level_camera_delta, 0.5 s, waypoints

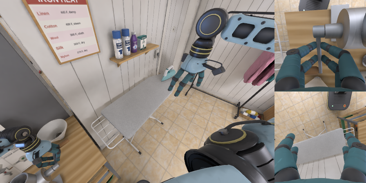R 206 258 320, 0 100 0, -88 0 -47, 112, tips 19 -66 131, 19 66 131, -19 66 131, -19 -66 131. L -434 595 133, 21 97 -15, -70 4 -71, 2, tips 18 6 129, 19 -13 131, -19 -11 130, -19 8 130. Base. Camera 748, 0 67 74, 100 0 0

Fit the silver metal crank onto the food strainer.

R501500500500500500500 L492499491500505500498t500468475i500548453m500547454r500455456 B500500499
